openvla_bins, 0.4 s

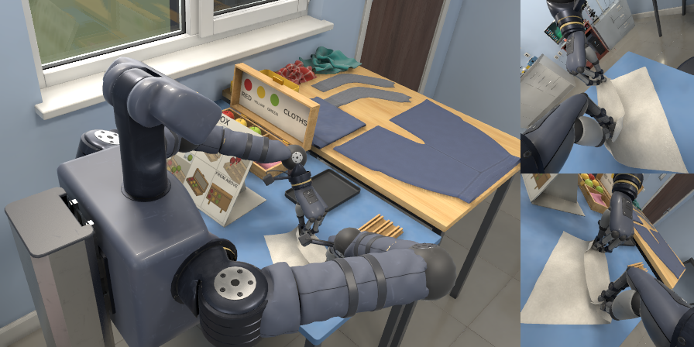R 189 251 1354, -7 80 60, 13 -59 80, 0, tips 13 39 125, 24 47 125, 6 50 125, -10 43 56, -22 41 51. L 129 170 1460, -7 80 60, -58 -52 63, 0, tips 14 -38 125, 24 -47 124, 7 -48 125, -10 -43 56, -22 -42 51. Base. Camera 1061, 7 -80 -60

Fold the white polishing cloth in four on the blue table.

108 133 128 128 125 126 0 128 128 128 128 128 128 128 128 128 128 128 128 128 128 128 113 131 130 127 137 135 0 128 128 128 128 128 128 128 128 128 128 128 128 128 128 128 128 128 128
